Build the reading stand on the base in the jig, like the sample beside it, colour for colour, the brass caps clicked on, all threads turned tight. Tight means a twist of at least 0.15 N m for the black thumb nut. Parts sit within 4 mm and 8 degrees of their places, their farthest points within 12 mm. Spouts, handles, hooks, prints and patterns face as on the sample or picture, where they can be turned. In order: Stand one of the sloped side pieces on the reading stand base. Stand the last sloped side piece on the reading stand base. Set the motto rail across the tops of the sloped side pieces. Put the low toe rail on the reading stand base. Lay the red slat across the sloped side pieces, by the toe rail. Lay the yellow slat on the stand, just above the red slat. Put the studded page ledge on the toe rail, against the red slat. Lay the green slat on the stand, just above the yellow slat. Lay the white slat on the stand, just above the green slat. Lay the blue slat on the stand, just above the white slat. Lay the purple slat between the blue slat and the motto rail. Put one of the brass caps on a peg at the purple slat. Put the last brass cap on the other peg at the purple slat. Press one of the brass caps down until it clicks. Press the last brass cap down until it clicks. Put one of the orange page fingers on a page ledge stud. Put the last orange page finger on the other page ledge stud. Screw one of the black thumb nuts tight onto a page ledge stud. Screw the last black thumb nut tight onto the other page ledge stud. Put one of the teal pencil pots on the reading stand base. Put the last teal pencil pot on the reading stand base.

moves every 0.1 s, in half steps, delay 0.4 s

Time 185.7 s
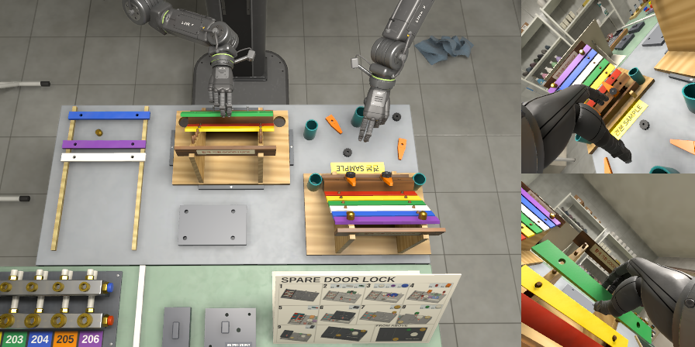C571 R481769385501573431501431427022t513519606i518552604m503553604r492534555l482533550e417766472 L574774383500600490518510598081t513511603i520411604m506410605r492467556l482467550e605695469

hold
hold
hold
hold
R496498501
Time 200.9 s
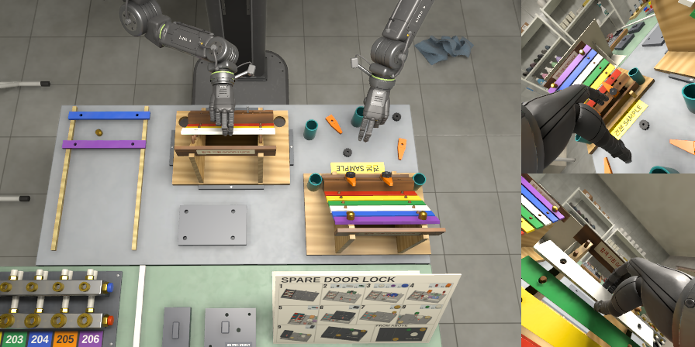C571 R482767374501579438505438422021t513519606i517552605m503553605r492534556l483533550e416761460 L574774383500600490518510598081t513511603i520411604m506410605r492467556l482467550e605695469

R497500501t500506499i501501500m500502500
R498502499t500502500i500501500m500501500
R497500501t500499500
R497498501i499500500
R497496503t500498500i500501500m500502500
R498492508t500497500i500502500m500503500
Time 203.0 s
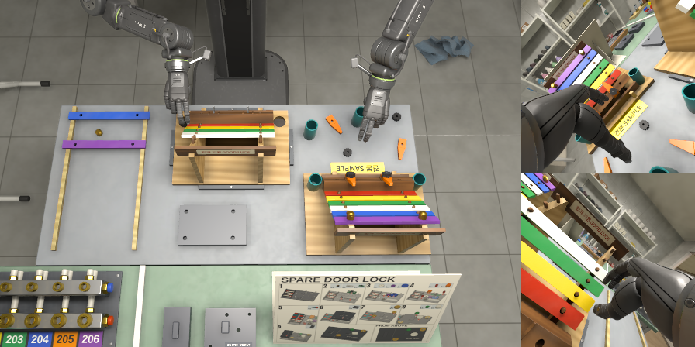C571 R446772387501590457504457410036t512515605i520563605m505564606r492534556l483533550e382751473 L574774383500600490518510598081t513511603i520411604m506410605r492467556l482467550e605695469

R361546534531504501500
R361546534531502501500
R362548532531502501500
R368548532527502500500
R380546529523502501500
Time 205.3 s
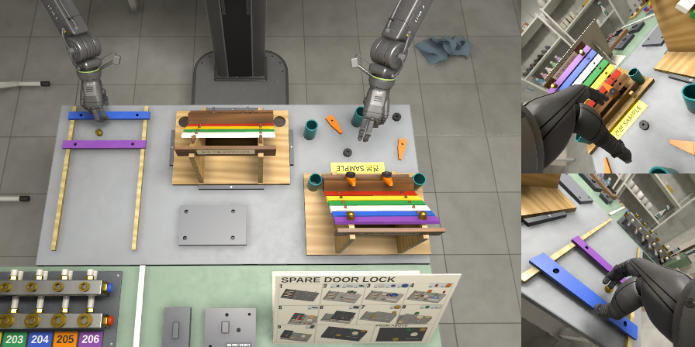C571 R386797403500600500501500400036t512515605i520563605m505564606r492534556l483533550e354717484 L573774383500600490518510598081t513511603i520411604m506410605r492467556l482467550e605695469

R501522503
R501530503
R499534502
R501536503
R499528502
R501522503
R499512502
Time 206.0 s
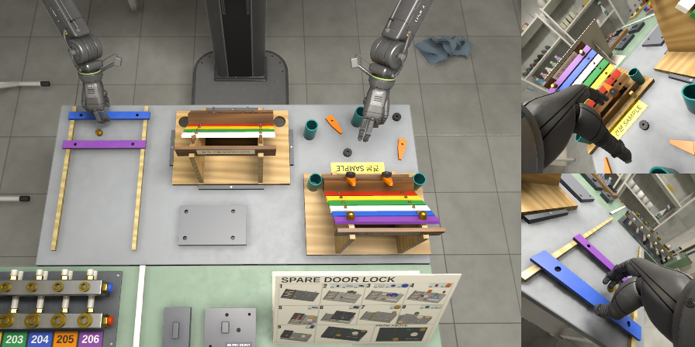C571 R387801403500600500501500400036t512515605i520563605m505564606r492534556l483533550e356721484 L573774383500600490518510598081t513511603i520411604m506410605r492467556l482467550e605695469

hold
hold
hold
hold
Rt501508500i498490500m498490500
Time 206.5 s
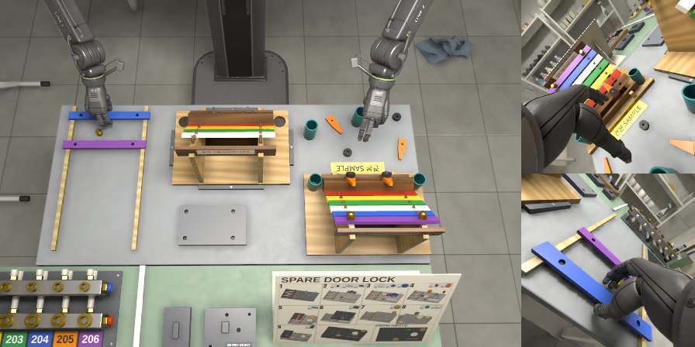C571 R387806403500600500501500400036t512515605i520563605m505564606r492534556l483533550e357724485 L573774383500600490518510598081t513511603i520411604m506410605r492467556l482467550e605695469

hold
hold
Rt500503500
Rt501506499i499496499m500498498
Rt501508498i499494499m500497498
Rt501510498i499493499
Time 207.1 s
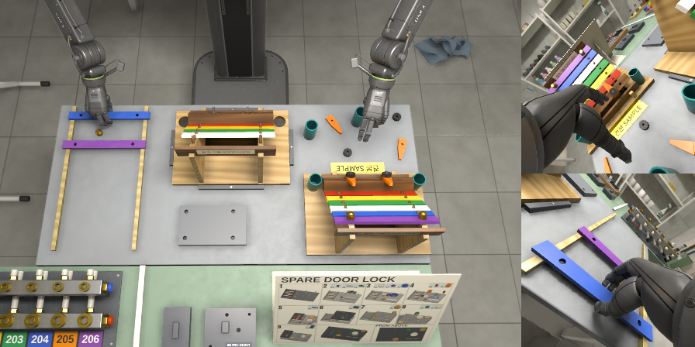C571 R387806403500600500501500400023t513520605i518555606m503556606r492534556l483533550e357724485 L573774383500600490518510598081t513511603i520411604m506410605r492467556l482467550e605695469

Rt501512497i499492498m501496498
Rt501513497i499491498m501496499
Rt501515496i500490497
hold
hold
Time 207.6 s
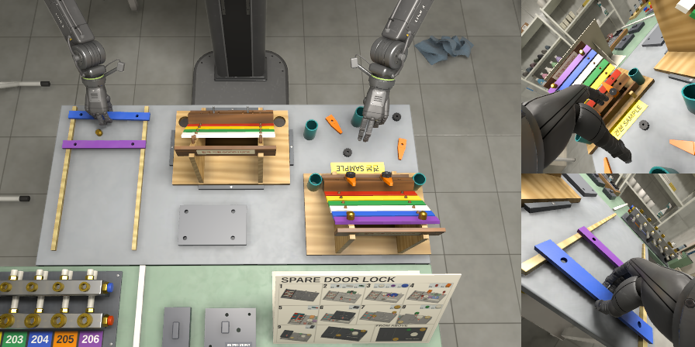C571 R387806403500600500501500400021t513521605i517555606m503555605r492534556l483533550e357724485 L573774383500600490518510598081t513511603i520411604m506410605r492467556l482467550e605695469

R499492502
R502482501
R509462497498500499500
R521444492496500499500
R547426485490500499500
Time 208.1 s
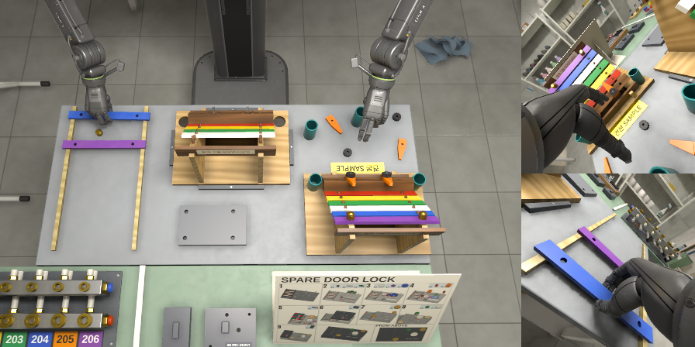C571 R387806403500600500501500400021t513522605i517554606m504555605r492534556l483533550e357724485 L573774383500600490518510598081t513511603i520411604m506410605r492467556l482467550e605695469

R572416479484500499500
R594412475477500499500e509518490
R608412471473500500500
R616416472469500499500
R622420472467500498500
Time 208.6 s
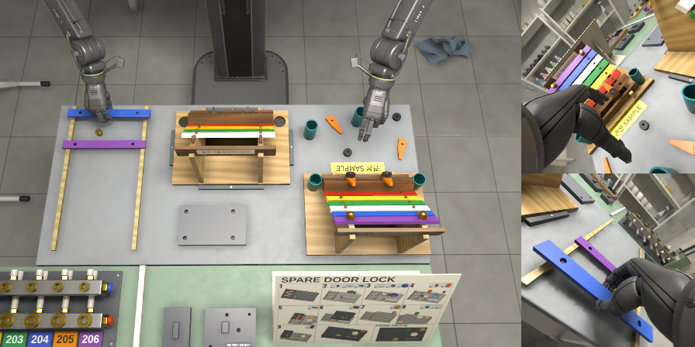C571 R390799401500600498501498400021t513522605i518554606m504555605r492534556l483533550e356721484 L573774383500600490518510598081t513511603i520411604m506410605r492467556l482467550e605695469

R626424473467500498500
R629428471467500498500
R631432472466500500500
R632436473466500500500e594592456
R634440473466500500500e601586452
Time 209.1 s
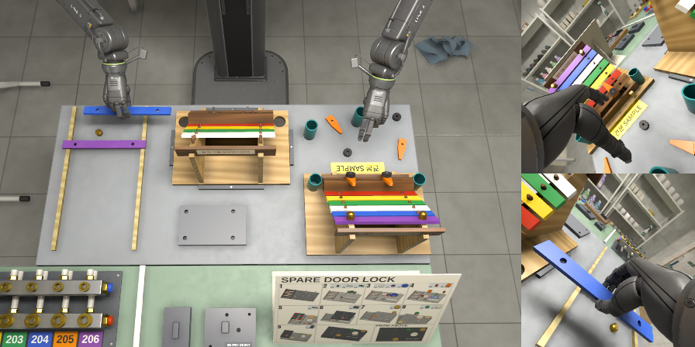C571 R410782395500598481501481402021t513522605i518554606m504555605r492534556l483533550e360729482 L573774383500600490518510598081t513511603i520411604m506410605r492467556l482467550e605695469

R636444474467498498500
R637448472467498498500
R637452470467498498500
R638456468467500498500e626550454
R638460468467500498500e624538453
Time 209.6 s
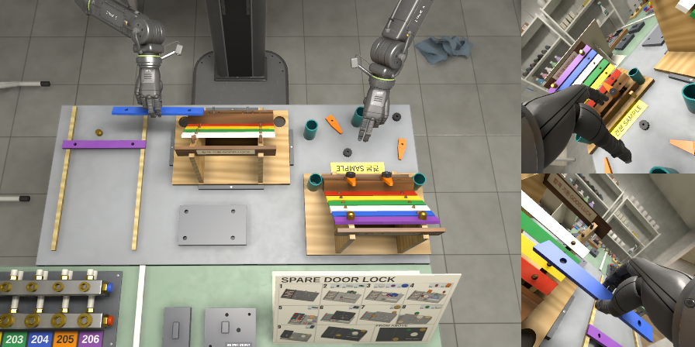C571 R435769389500592460501460408021t513522605i518554606m504555605r492534556l483533550e376747475 L573774383500600490518510598081t513511603i520411604m506410605r492467556l482467550e605695469

R630468466469500499500e618526453
R621478463475498498500e608514457
R596492461482498498500e588506461
R569502461e567498469
R539510468
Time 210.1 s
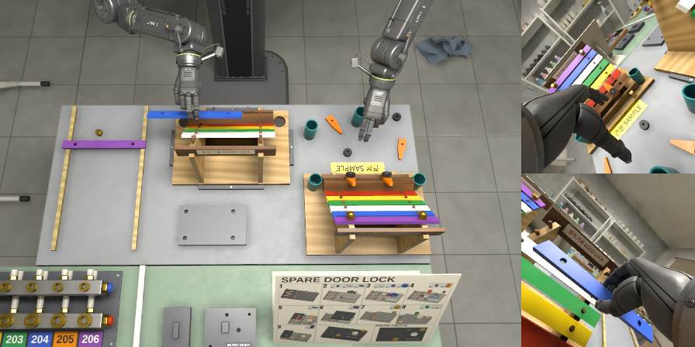C571 R462760382501581441501441419021t513522605i518554606m504555605r492534556l483533550e400759466 L574774383500600490518510598081t513511603i520411604m506410605r492467556l482467550e605695469

R517510478
R504508489
hold
hold
hold
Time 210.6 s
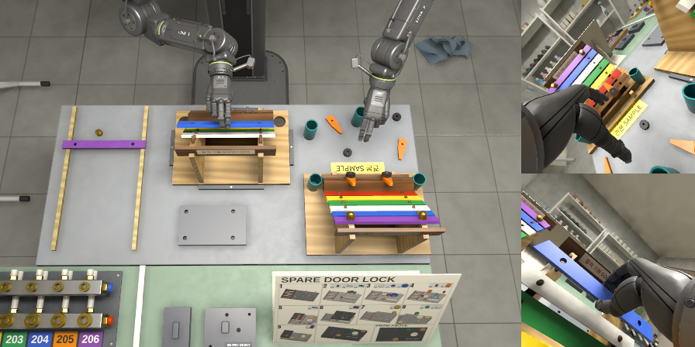C571 R481758373502573432501432427021t513522605i518554606m504555605r492534556l483533550e417761459 L574774383500600490518510598081t513511603i520411604m506410605r492467556l482467550e605695469

hold
hold
hold
R495498503
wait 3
R497500501
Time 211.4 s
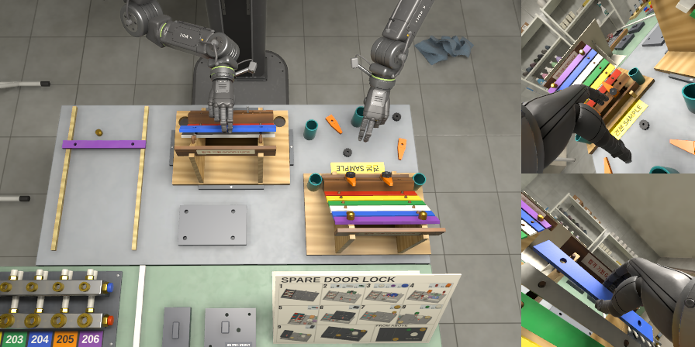C571 R482759372502573432501432427021t513522605i518554606m504555605r492534556l483533550e417760458 L574774383500600490518510598081t513511603i520411604m506410605r492467556l482467550e605695469

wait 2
R497498501497500501500
R497498503
R497500501495500503500
R497504501
R499506497
R499506496497500501500
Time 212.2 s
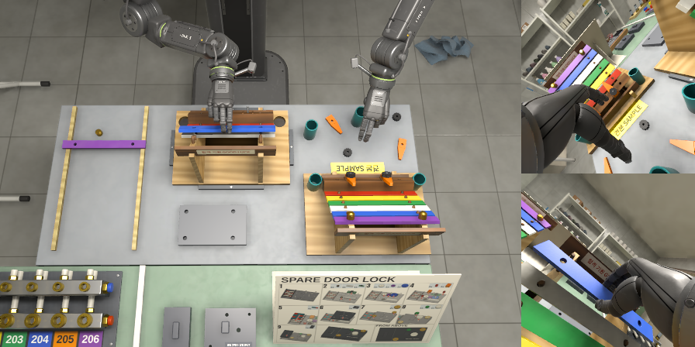C571 R481759372502573432501431427021t513522605i518554606m504555605r492534556l483533550e417760459 L574774383500600490518510598081t513511603i520411604m506410605r492467556l482467550e605695469

R499508491
R499508491
R499508489
R497508489
R497506491
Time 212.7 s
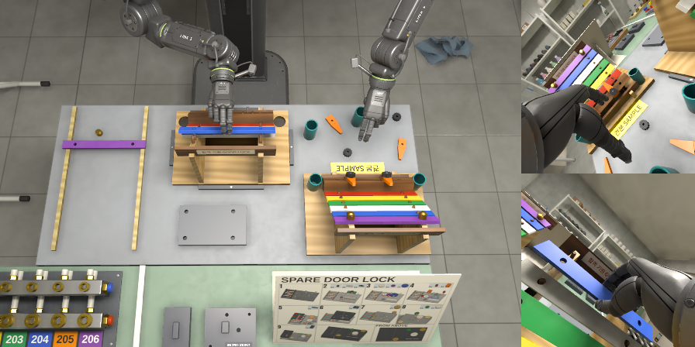C571 R481760371501571430502430429021t513522605i518554606m504555605r492534556l483533550e417761459 L574774383500600490518510598081t513511603i520411604m506410605r492467556l482467550e605695469

R498504493
hold
hold
hold
hold
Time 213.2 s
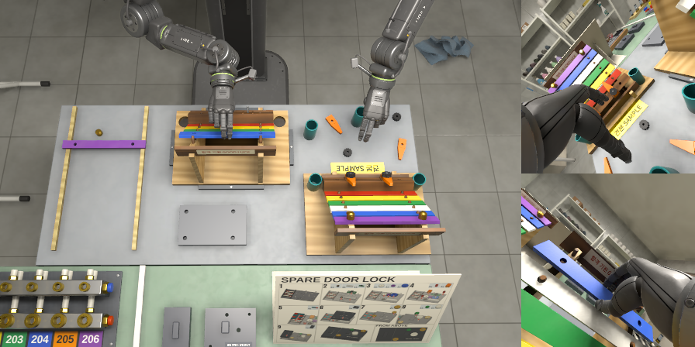C571 R481762369501571430502430429021t513522605i518554606m504555605r492534556l483533550e417760458 L574774383500600490518510598081t513511603i520411604m506410605r492467556l482467550e605695469

R497500501t499501500i500499500m499500500
Rt500501500i500499500m500499500
Rt500499500i500501500m500501500
R497498503t500498500i500501500m500502500
R496496505t500497500i500502500m500503500
R498492508t500496500i499503500m500503500
R496484518t500491500i500508499m501506500
